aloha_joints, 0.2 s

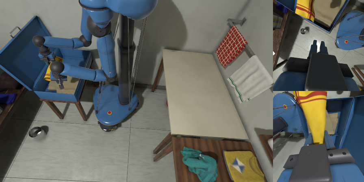R joints -19 11 103 0 -114 -59, 465 -79 377, 0 0 -100, 98 -21 0, 38. L joints -1 -11 130 20 -103 -84, 398 133 409, 24 -34 -91, -97 1 -26, 14. Torso joints 691. Base. Camera 127 861 1215, -25 -53 -81, -95 29 10
[-0.026, -0.189, 2.263, 0.349, -1.791, -1.471, 0.15, -0.339, 0.186, 1.804, 0.004, -1.991, -1.023, 0.40, 0.691, 0.000, 0.000, 0.000]

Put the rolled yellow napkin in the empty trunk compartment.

[-0.029, -0.188, 2.263, 0.348, -1.790, -1.469, 0.15, -0.337, 0.185, 1.805, 0.005, -1.992, -1.025, 0.36, 0.691, 0.000, -0.002, -0.011]
